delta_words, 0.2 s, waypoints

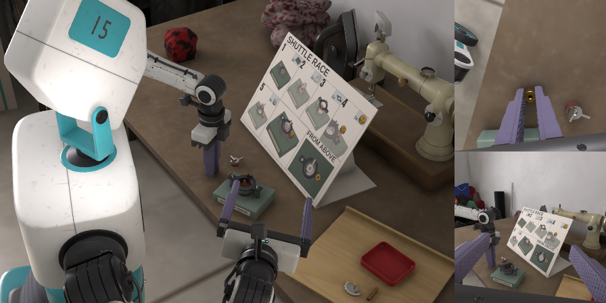R 84 859 912, 18 9 98, 97 14 -19, 128. L -40 1173 1353, 0 100 0, 47 0 88, 16. Camera 1189, 0 63 77, 100 0 0

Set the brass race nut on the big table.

R right 0 L down 1 tipaway 0 open 14
